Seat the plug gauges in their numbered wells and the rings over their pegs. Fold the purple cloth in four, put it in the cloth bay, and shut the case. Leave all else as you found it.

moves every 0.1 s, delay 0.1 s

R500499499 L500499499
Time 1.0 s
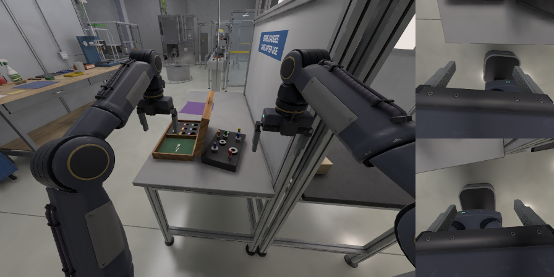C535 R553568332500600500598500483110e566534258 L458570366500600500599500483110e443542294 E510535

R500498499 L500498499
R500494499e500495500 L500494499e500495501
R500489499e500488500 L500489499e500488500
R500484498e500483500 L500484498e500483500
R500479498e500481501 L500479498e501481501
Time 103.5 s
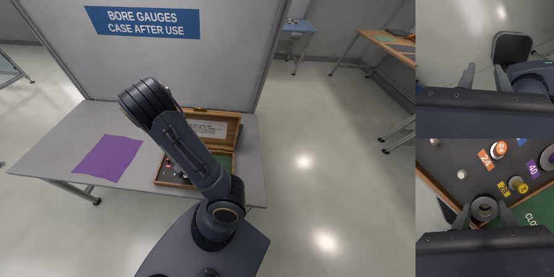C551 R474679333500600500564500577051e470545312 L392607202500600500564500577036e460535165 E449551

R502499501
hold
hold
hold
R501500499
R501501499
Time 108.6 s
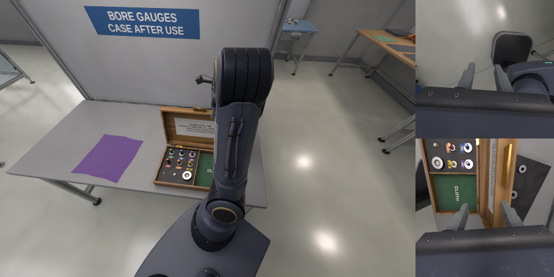C551 R511614387483599500501500600062e513531315 L392607202500600500564500577036e460535164 E449551

R524501540501492502500e483523545
R525508543501490503500e490531550
R524515543500490503500
R518526538500490503500
R510537529500490502500
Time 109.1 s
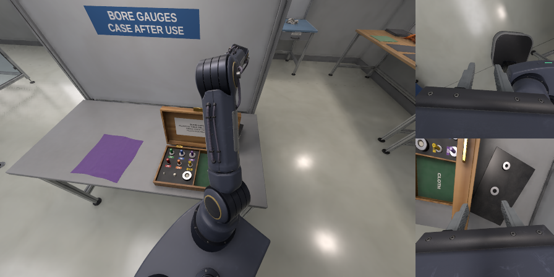C551 R523618409479598496482500598062e509549341 L392607202500600500564500577036e460535164 E449551

R503545519500490502500
R496549509500490503500
R492551502500490502500e495522516
R490551497500490502500e492521514
R491549495500491502500e495521512
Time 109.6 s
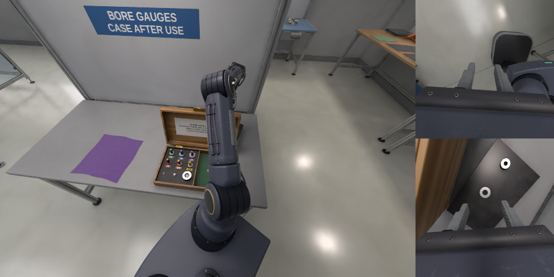C551 R522642416475596490465500594062e510562352 L392607202500600500564500577036e460535164 E449551

R494549495500492502500e498523512
R496539497500494501500e499520511
R498528497500496501500e499515508
R499515498
hold
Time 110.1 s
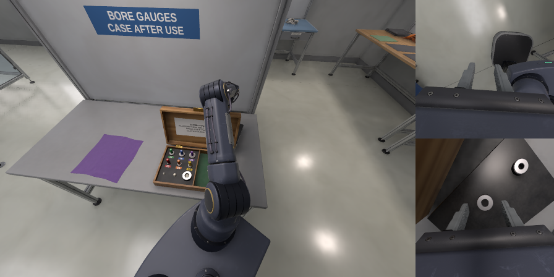C551 R519666415474595486452500588062e508574359 L392607202500600500564500577036e460535164 E449551

R501499499
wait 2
R500499499
hold
R499499498
hold
R500498498
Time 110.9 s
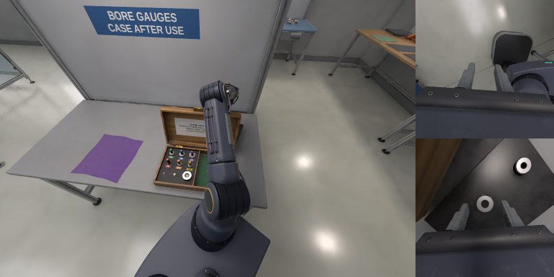C551 R519667414474595486452500588062e508574359 L392607202500600500564500577036e460535164 E449551

hold
hold
R500506499500499500500
R500513500
R500518500
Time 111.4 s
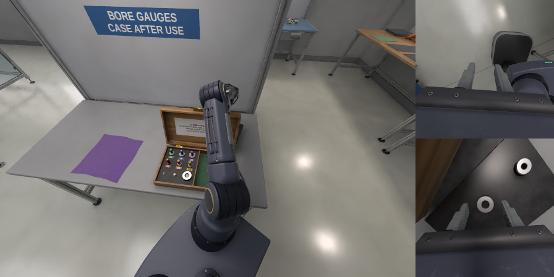C551 R518669414474595486451500587062e508575360 L392607202500600500564500577036e460535164 E449551

R500520499
R500517499
R500513499
R501507499
hold
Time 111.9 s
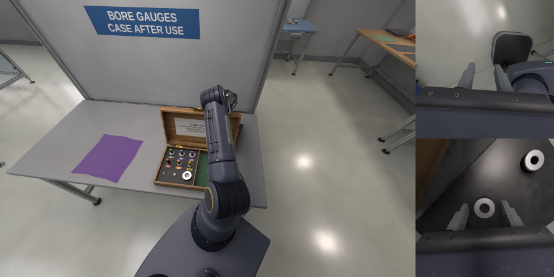C551 R518678414474595486451500587062e509580362 L392607202500600500564500577036e460535164 E449551

R500499499
R500499499500500500460
R500499499500500500460
R500499499500500500460
R500499499500500500460
R500499499500500500460
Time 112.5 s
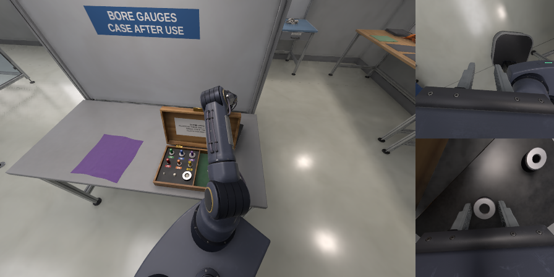C551 R518678415474595486451500587041e509580362 L392607202500600500564500577036e460535164 E449551

R500499499500500500490
R500499499500500500490
R500499499500500500490
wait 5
R500490499
R499479499
R498464500
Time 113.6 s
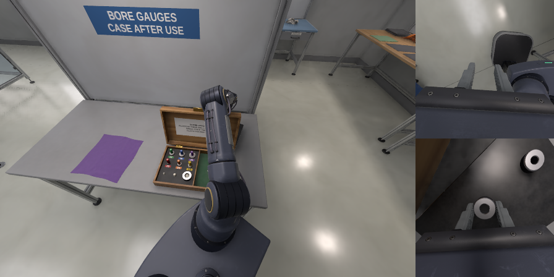C551 R518674414474595485451500587040e509578360 L392607202500600500564500577036e460535164 E449551

R497454500500501500500e495477489
R495449500500502500500
R492448500500502500500
R490447499500502500500
R489448497500502500500
